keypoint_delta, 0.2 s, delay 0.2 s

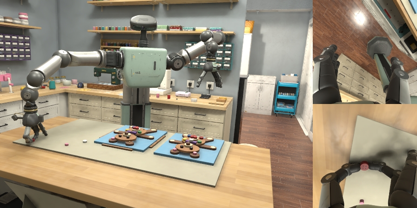R -586 452 1224, 1 100 0, 2 0 100, 15, tips 0 -18 127, 23 99 132, 0 15 129, -23 98 133. L 341 190 1663, 0 100 0, -95 0 -31, 126, tips 0 76 145, 23 -74 147, 0 -74 147, -23 -74 147. Base. Camera 1324, 1 19 98, 100 -4 0

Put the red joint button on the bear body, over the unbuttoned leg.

R524444508500499513500499483t500508496i500490508m500487494r500489508 L499500500501499499501500499 B500500500
